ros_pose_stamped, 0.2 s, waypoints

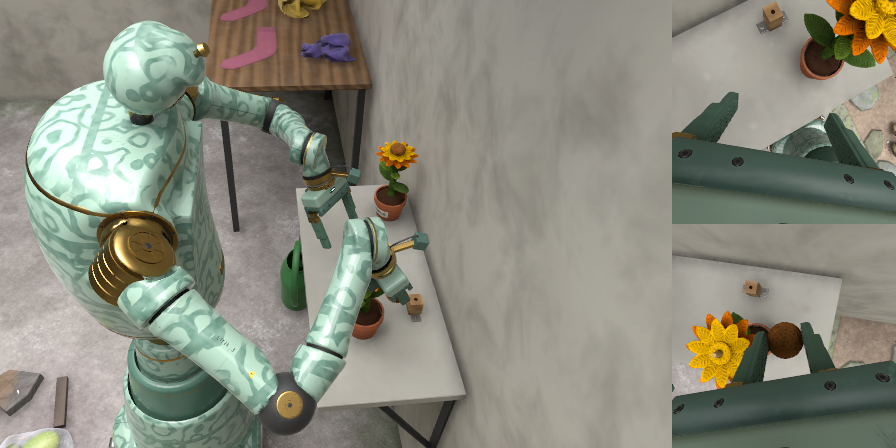R 505 -152 249, 41 17 -90, 39 -92 0, 39. L 415 67 201, 34 -29 -90, -64 -77 1, 100. Base. Camera 277 -825 1131, 10 70 -71, 99 -10 5
right_pose: {position: {x: 0.5053, y: -0.1517, z: 0.2495}, orientation: {x: -0.954, y: -0.192, z: -0.225, w: 0.045}}
right_gripper: {position: 0.0386}
left_pose: {position: {x: 0.4147, y: 0.0672, z: 0.2009}, orientation: {x: 0.917, y: -0.328, z: 0.213, w: 0.081}}
left_gripper: {position: 0.1001}
base: {forward: 0.0000, left: 0.0000, turn_left: 0.000}

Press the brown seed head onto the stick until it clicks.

right_pose: {position: {x: 0.4521, y: -0.0835, z: 0.2753}, orientation: {x: -0.954, y: -0.194, z: -0.222, w: 0.045}}
right_gripper: {position: 0.0292}
left_pose: {position: {x: 0.4227, y: 0.0870, z: 0.1471}, orientation: {x: 0.917, y: -0.329, z: 0.212, w: 0.079}}
base: {forward: 0.0002, left: 0.0000, turn_left: 0.000}
